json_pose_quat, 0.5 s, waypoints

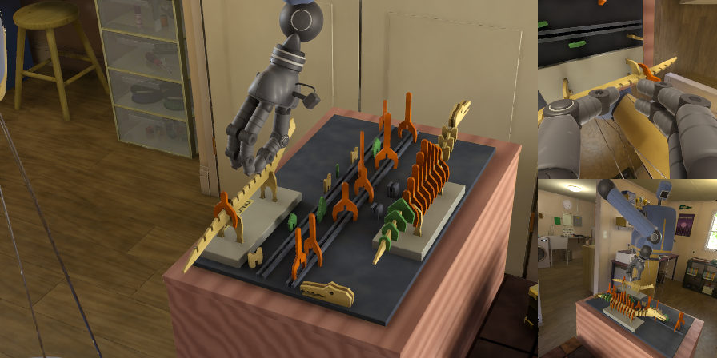R 569 -293 158, -45 -22 -87, -72 -49 49, 22, tips 0 -23 177, 15 22 178, -15 22 178. Base. Camera 284 -1552 927, 20 82 -53, 96 -27 -5
{"arm": {"position": [0.569, -0.293, 0.158], "rotation": [0.209, 0.850, -0.459, -0.150], "gripper": 0.022, "thumb": [0.000, -0.023, 0.177], "index": [0.015, 0.022, 0.178], "middle": [-0.015, 0.022, 0.178]}, "base": [0.000, 0.000, 0.000]}

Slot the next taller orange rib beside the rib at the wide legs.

{"arm": {"position": [0.648, -0.242, 0.158], "rotation": [0.123, 0.694, -0.682, -0.199], "gripper": 0.021, "thumb": [0.000, -0.022, 0.177], "index": [0.015, 0.021, 0.178], "middle": [-0.015, 0.021, 0.178]}}
